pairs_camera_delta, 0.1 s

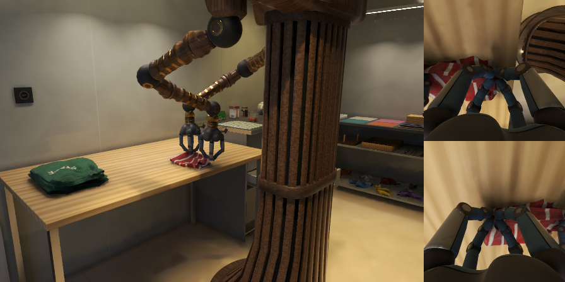R -128 64 1843, 3 98 19, -4 19 -98, 13, tips 0 -18 175, 12 1 173, 0 15 173, -13 0 172. L -4 96 1703, -4 97 26, 100 4 -3, 7, tips 0 14 173, 12 1 172, 0 -13 173, -15 1 173. Base. Camera 1319, 0 -98 -22

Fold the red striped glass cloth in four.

R: position x=-2 y=-11 z=-6 rotation rx=-1.0 ry=-0.2 rz=-1.4 grip=-13 thumb thumb_x=+0 thumb_y=+22 thumb_z=-15 index index_x=-29 index_y=-1 index_z=-24 middle middle_x=+0 middle_y=-32 middle_z=-24 ring ring_x=+29 ring_y=+0 ring_z=-23 | L: position x=-2 y=-11 z=-3 rotation rx=+0.5 ry=-0.7 rz=+0.8 grip=-7 thumb thumb_x=+0 thumb_y=-19 thumb_z=-13 index index_x=-30 index_y=+0 index_z=-22 middle middle_x=+0 middle_y=+29 middle_z=-24 ring ring_x=+33 ring_y=+0 ring_z=-25 | base forward=+0 left=+0 turn_left=+0.0
